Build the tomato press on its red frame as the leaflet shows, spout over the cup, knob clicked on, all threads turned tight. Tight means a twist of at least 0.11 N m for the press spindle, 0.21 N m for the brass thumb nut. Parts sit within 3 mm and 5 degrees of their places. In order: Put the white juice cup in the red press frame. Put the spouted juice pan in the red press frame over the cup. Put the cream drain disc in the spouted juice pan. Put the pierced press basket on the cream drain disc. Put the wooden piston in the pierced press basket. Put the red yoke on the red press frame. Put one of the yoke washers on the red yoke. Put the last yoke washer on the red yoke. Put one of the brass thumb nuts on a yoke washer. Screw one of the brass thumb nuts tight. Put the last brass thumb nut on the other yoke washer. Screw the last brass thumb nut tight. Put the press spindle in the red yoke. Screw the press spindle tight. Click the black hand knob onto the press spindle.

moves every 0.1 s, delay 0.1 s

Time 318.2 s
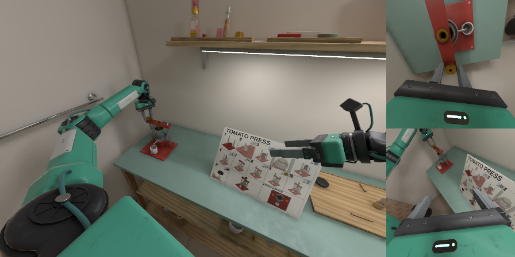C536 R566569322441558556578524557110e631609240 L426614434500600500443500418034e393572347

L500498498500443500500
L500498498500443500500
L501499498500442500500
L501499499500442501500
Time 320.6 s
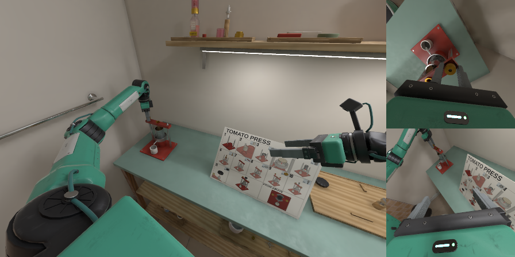C536 R566569322441558556578524557110e631609240 L426614434500600499468501595030e395577347

hold
hold
L500498499500513500500
L500498499500535500500
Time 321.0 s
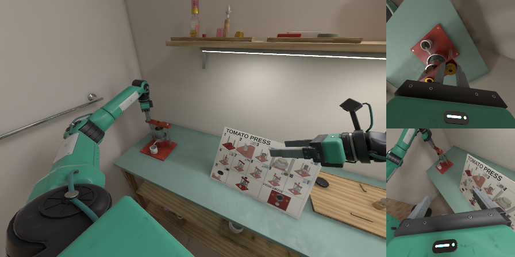C536 R566569322441558556578525557110e631609240 L426614433500600500474500597026e395577347

L500498499500551500500
L500498499500557500500
L500498499500558500500
L500498499500557500500
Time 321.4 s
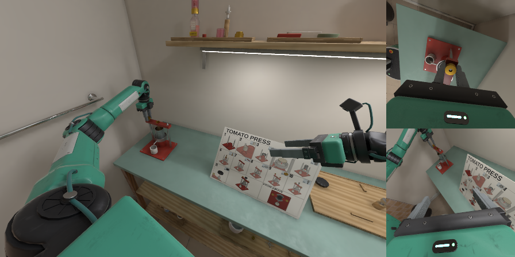C536 R566569322441558556578524557110e631609240 L426614434500600500550501586026e395576347

L500498499500557500500
L500498499500558500500
L499498499500558500500
L499498499500557500500
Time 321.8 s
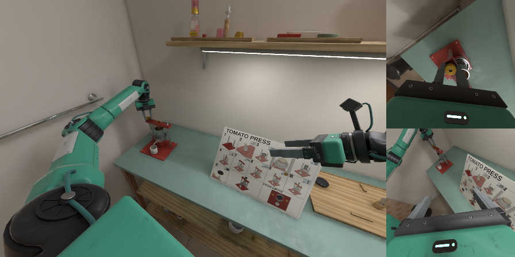C536 R566569322441558556578524557110e631609240 L426614434500600499598501521026e394575347

L499498499500557500500
L500498499500558500500
L500498499500558500500
L500498499500557499500
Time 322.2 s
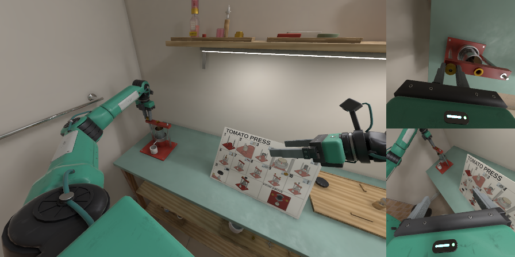C536 R566569322441558556578525557110e631609240 L426614434499600499581500441026e394574347

L500498499500557499500
L499498499500558500500
L499498499500558500500
L499498499500557500500
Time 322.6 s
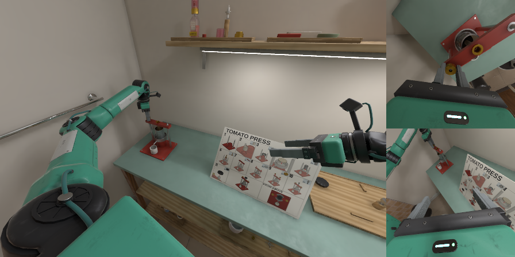C536 R566569322441558556578525557110e630609241 L426614434499600500510500401026e393573347

L499498499500557500500
L499498499500558500500
L499498499500558500500
L499498499500557500500
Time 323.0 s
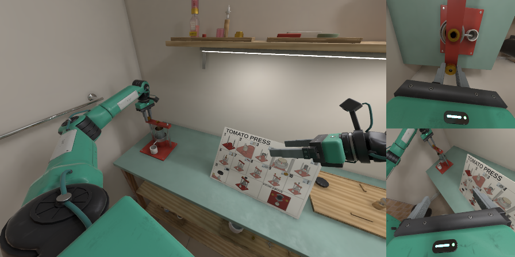C536 R566569322441558556578525557110e630609240 L426614434500600500433499426026e393573347

L499498499500545500510
L499498499500523500508
hold
hold
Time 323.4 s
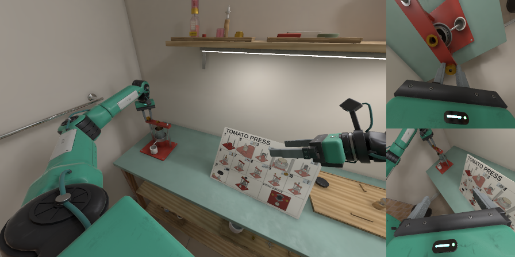C536 R566569322441558556578525557110e630609240 L426614433500600500409499459026e393572347

hold
hold
L501499498500487500500
L501499498500465500500
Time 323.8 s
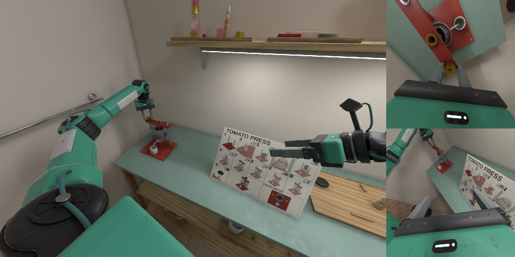C536 R566569322441558556578524557110e631609240 L426614434500600500412499453034e393572347

L501499498500449500500
L500498499500444500500
L500498499500443500500
L501498498500443500500
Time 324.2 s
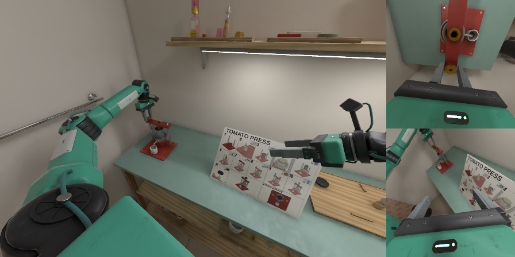C536 R566569322441558556578524557110e631609240 L426614434500600499471499404034e394573347

L501499498500442501500
L500499498500442501500
L500499498501443500500
L500498498501443500500
